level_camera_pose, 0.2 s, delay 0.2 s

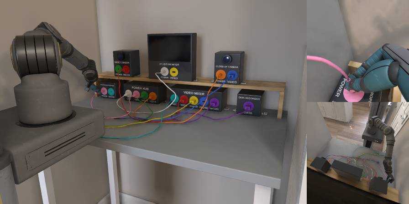R -302 315 1322, 44 74 51, -76 1 65, 0, tips 12 30 106, 14 43 105, 5 37 56. Base. Camera 363, -1 28 96, 100 3 0
R425579580544574551424501565000t500500500i500500500m500500500 B500500500

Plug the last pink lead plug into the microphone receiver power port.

R426579582544574550424501565000t501513497i501493498m500500501
